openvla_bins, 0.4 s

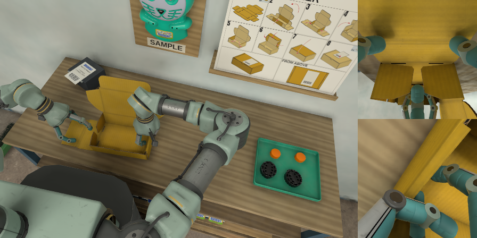R -118 73 953, -3 54 84, -99 -13 4, 36, tips 0 32 96, 20 13 146, -20 12 148. L -388 41 967, 51 54 68, -29 -63 72, 80, tips 0 48 147, 42 -24 147, -42 -24 147. Base. Camera 884, 4 -54 -84

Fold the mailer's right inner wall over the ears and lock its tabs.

128 128 128 128 128 128 61 128 128 128 128 128 128 128 128 128 128 135 138 128 128 128 144 128 128 128 128 128 128 128 128 128 128 128 128
